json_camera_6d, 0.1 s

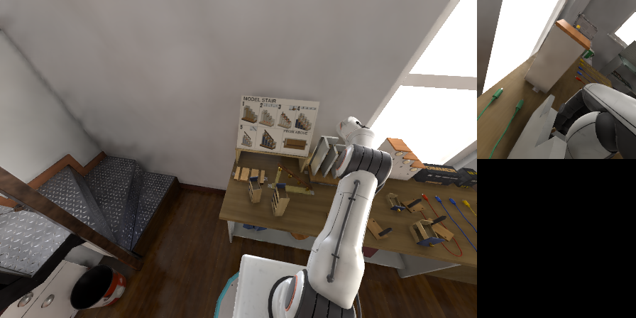R 650 42 930, -2 70 72, 98 17 -13, 7, tips 18 49 177, 33 76 177, 10 77 177, -14 61 80, -31 59 72. Base. Camera 793, 0 -70 -71
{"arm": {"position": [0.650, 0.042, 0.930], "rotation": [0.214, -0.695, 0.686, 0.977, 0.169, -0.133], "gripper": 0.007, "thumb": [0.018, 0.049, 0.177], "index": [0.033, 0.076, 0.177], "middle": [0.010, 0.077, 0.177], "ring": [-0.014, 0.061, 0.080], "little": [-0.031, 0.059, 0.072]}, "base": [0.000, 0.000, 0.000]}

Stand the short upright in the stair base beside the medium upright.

{"arm": {"position": [0.651, 0.040, 0.929], "rotation": [0.215, -0.695, 0.686, 0.977, 0.162, -0.141], "gripper": 0.008, "thumb": [0.018, 0.048, 0.176], "index": [0.033, 0.078, 0.177], "middle": [0.010, 0.078, 0.177], "ring": [-0.015, 0.061, 0.080], "little": [-0.030, 0.059, 0.073]}, "base": [0.000, 0.000, 0.001]}
